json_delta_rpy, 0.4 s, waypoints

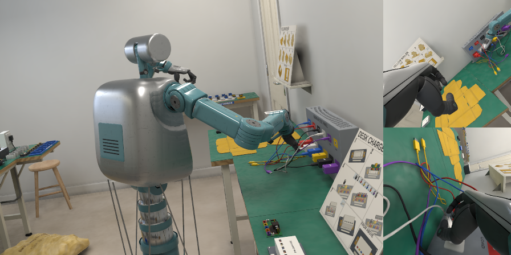R 521 -411 869, 37 -34 -86, 68 73 0, 10, tips 18 29 107, 18 65 108, 6 44 74. L 442 154 1172, 18 -18 -97, -69 68 -26, 13, tips 17 -28 107, 17 -67 108, 6 -44 74. Base. Camera -1052 -1556 1424, 64 74 -20, 73 -67 -15

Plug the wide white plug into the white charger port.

{"right": {"position": {"x": -1.7, "y": 1.8, "z": -2.4}, "rotation": {"roll": 0.0, "pitch": 0.1, "yaw": 0.0}, "grip": 0.02, "thumb": {"thumb_x": 0.0, "thumb_y": 5.0, "thumb_z": 0.0}, "index": {"index_x": 0.0, "index_y": -6.0, "index_z": 0.0}, "middle": {"middle_x": 0.0, "middle_y": 0.0, "middle_z": 0.2}}, "left": {"position": {"x": 0.2, "y": 0.1, "z": 0.2}, "rotation": {"roll": -0.1, "pitch": -0.8, "yaw": 0.5}, "index": {"index_x": -0.1, "index_y": -0.1, "index_z": 0.1}, "middle": {"middle_x": 0.0, "middle_y": 0.1, "middle_z": -0.4}}, "base": {"forward": -0.3, "left": 0.2, "turn_left": 0.0}}
